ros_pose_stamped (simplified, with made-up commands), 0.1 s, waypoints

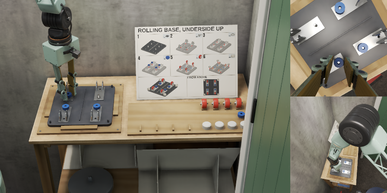R 656 -231 54, 0 0 -100, -77 64 0, 35. Base. Camera -916 -568 1145, 81 1 -58, 0 -100 -2
pose: {position: {x: 0.6561, y: -0.2306, z: 0.0544}, orientation: {x: 0.423, y: -0.906, z: 0.002, w: 0.000}}
gripper: {position: 0.0346}
base: {forward: 0.0000, left: 0.0000, turn_left: 0.000}

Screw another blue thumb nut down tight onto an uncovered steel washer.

pose: {position: {x: 0.6560, y: -0.2307, z: 0.0548}, orientation: {x: 0.637, y: -0.771, z: 0.002, w: 0.000}}
base: {forward: 0.0004, left: -0.0001, turn_left: 0.000}
